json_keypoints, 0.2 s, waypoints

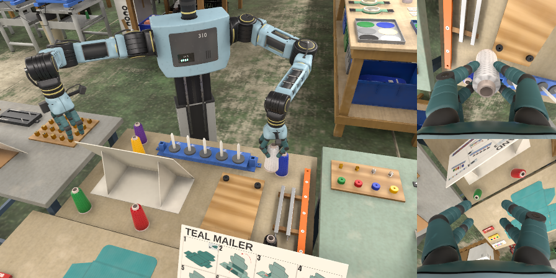R 435 -480 410, 0 0 -100, 86 51 0, 49, tips 19 -33 131, 19 33 131, -19 33 131, -19 -33 131. L 515 202 198, 0 -1 -100, -28 -96 1, 21, tips 19 19 130, 19 -19 131, -19 -19 130, -19 19 130. Base. Camera 1283 -170 968, -76 13 -64, 22 97 -7
{"right": {"points": [435.2, -480.3, 529.8, 405.5, -498.0, 409.8, 465.0, -462.6, 409.8], "thumb": [18.6, -32.6, 130.8], "index": [18.6, 32.8, 131.0], "middle": [-18.6, 32.8, 131.0], "ring": [-18.6, -32.8, 131.0]}, "left": {"points": [514.8, 202.5, 318.1, 509.6, 181.9, 198.3, 521.0, 221.5, 198.0], "thumb": [18.7, 18.7, 130.4], "index": [18.6, -18.7, 130.8], "middle": [-18.6, -18.8, 130.3], "ring": [-18.6, 18.9, 130.4]}, "base": [0.0, 0.0, 0.000]}

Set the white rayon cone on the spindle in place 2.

{"right": {"points": [435.2, -480.3, 530.1, 404.9, -498.1, 410.2, 464.4, -462.2, 410.0], "thumb": [18.6, -32.8, 130.8], "index": [18.6, 33.2, 131.1], "middle": [-18.6, 33.2, 131.1], "ring": [-18.6, -33.1, 131.1]}, "left": {"points": [467.1, 171.1, 338.1, 464.4, 158.1, 218.1, 470.6, 184.8, 218.2], "thumb": [18.0, 1.8, 123.3], "index": [19.6, 10.2, 116.9], "middle": [-17.6, 7.1, 117.4], "ring": [-17.6, -8.1, 117.4]}, "base": [0.0, -0.2, 0.001]}
